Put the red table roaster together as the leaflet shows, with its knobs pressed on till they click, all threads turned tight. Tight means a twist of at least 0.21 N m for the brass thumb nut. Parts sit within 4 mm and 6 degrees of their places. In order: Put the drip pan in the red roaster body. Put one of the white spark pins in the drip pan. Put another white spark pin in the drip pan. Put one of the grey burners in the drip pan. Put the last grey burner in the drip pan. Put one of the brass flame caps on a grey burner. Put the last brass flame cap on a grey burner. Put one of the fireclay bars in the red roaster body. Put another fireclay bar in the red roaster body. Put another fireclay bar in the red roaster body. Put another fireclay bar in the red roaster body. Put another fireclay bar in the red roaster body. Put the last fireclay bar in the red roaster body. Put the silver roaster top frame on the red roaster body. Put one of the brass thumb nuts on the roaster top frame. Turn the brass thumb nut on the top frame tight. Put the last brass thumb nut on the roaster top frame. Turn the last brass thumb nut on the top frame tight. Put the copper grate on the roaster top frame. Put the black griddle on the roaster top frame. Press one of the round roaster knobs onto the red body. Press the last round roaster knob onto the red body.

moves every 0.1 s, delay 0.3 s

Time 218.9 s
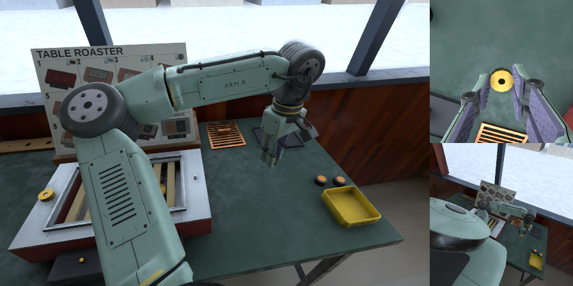C540 R535589342501600501416501446027e452543318

R437490486499470501500e460495447
R439490486499471501500e466497447
R441492487499472501500e471500448
R446494488499474500500e477501451
R462500492499482500500
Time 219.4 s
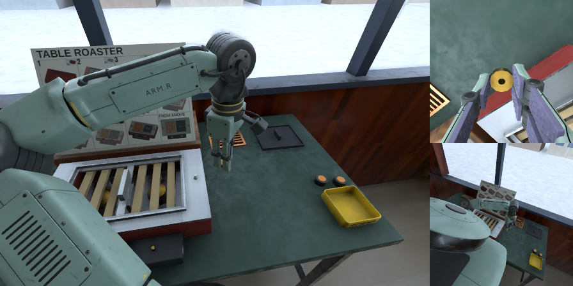C540 R502584335501600501457501410027e427542294

R479505496499490501500
R492506499
R497502500500498500500
hold
R500500500500500500500
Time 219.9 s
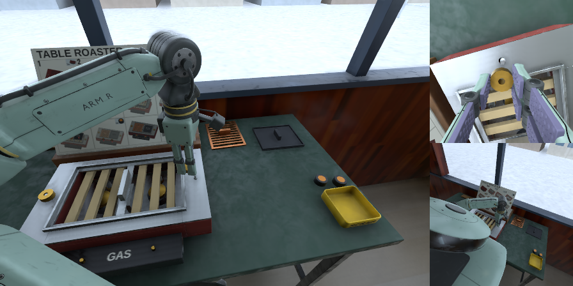C540 R482583331500600500489500401027e416543273

hold
R502501500
R504501499
R506502499
R506503499
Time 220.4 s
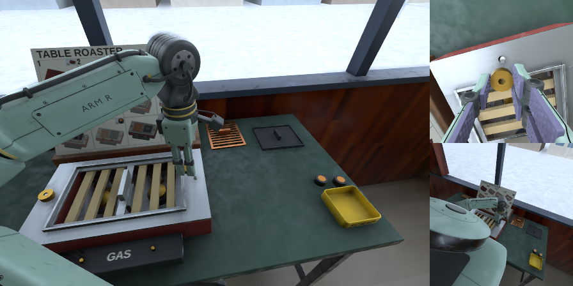C540 R482583331500600500490500401027e416543273

R505503499
R505502500
R505502500
R504503499
R502503499
